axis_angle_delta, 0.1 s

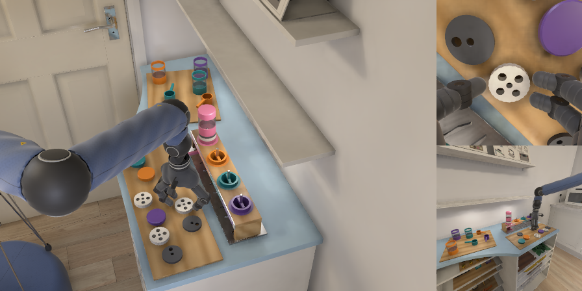R 688 -445 29, 4 7 -100, -69 73 2, 57, tips 0 -41 168, 15 38 166, -15 38 166. Camera 363 -1403 1152, 31 68 -66, 90 -43 -1

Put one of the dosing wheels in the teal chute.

position: 0.0 0.1 -0.9; rotation: -0.33 -0.94 0.05 0.5; gripper: 5.1; thumb: 0.0 0.3 -0.5; index: 0.0 -0.5 -0.6; middle: 0.0 -0.4 -0.6
